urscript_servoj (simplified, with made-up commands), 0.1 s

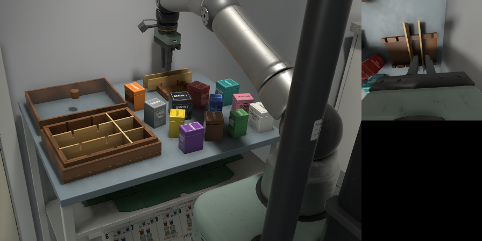R joints 3 65 -6 40 5 75 -96, 755 -59 74, 0 0 -100, 100 0 0, 18. Torso joints 475. Base. Camera -416 553 620, 75 -44 -50, -48 -88 4
servoj([0.0497, 1.1310, -0.0967, 0.7032, 0.0894, 1.3104, -1.6830])
rq_move(213)
set_torso([0.475])
set_base([0.000, 0.000, 0.0000])

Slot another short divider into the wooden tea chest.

servoj([0.0492, 1.1326, -0.0961, 0.7063, 0.0894, 1.3057, -1.6822])
set_base([0.000, 0.000, -0.0001])
